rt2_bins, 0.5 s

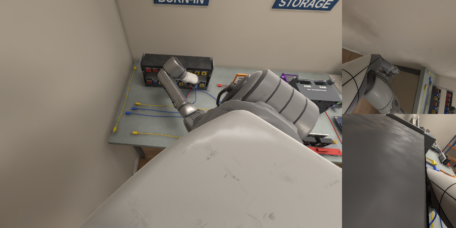R 443 -601 55, 10 -16 -98, -79 -61 2, 10, tips 16 32 134, 17 67 136, 7 49 68, -11 47 60. L 207 227 51, 33 -93 15, -67 -11 74, 104, tips 9 10 133, 25 -112 135, 6 -113 135, -11 -113 131. Base. Head -47 59. Camera 100 -50 751, 36 -38 -85, -73 -69 0

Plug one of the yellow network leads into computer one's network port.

0 123 139 147 128 128 130 222 128 126 129 128 131 128 128 128 135 128 126 134 128 128 128 128 128 128 0 128 128 128 128 128 128 128 128 128 128 128 128 128 128 128 128 128
